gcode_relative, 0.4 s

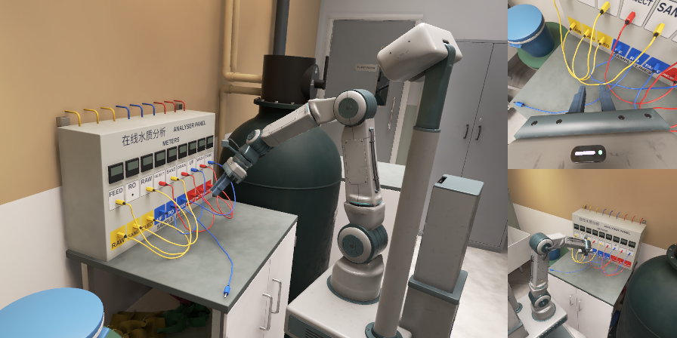R 547 110 192, 40 50 -77, 79 -61 1, 25. Base. Camera -225 942 605, 57 -77 -28, -79 -61 7

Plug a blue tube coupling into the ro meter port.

G91 G1 X-63.4 Y42.7 Z-16.4 A-0.1 B0.3 C16.5 S24.8
